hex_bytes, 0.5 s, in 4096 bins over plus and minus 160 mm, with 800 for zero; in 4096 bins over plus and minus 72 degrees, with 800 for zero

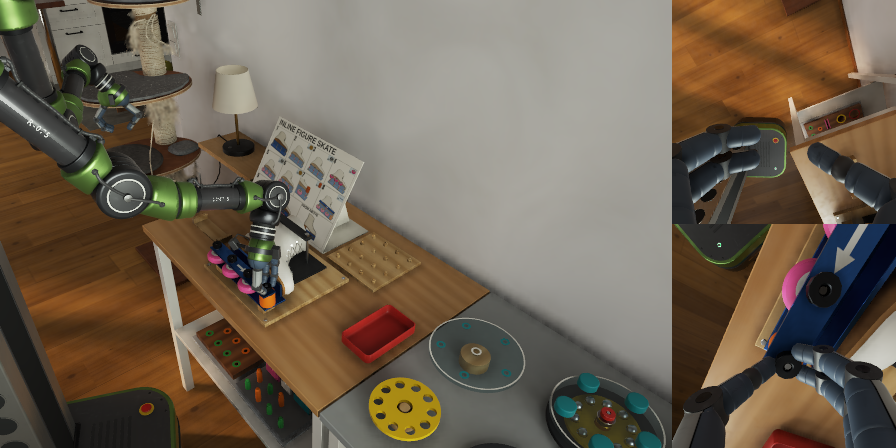R -151 856 984, 2 100 6, 27 -6 96, 14, tips 0 -15 144, 12 16 146, -12 17 146. L -670 710 1554, 0 100 0, 98 0 22, 38, tips 0 28 129, 12 -27 131, -12 -27 130. Base. Camera 960, 2 56 83, 100 -3 0

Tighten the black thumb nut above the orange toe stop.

80C80B80A7FF79DE88FFC800800800800800800800800800800800800800800800B1D800800800800800800800800800800800800
